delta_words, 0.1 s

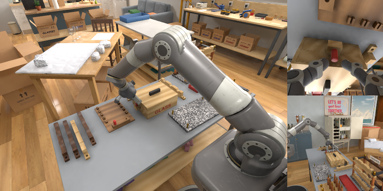R -74 665 802, 31 89 35, -68 -5 73, 27, tips 0 -26 176, 30 122 159, 0 24 178, -30 122 159. Base. Camera 784, -2 62 79, 100 3 0

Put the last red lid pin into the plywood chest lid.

R left 18 up 12 near 18 tipnear 6 cw 1 tipleft 6 open 2t500499500i500503498m500501500r500501499 B500500500
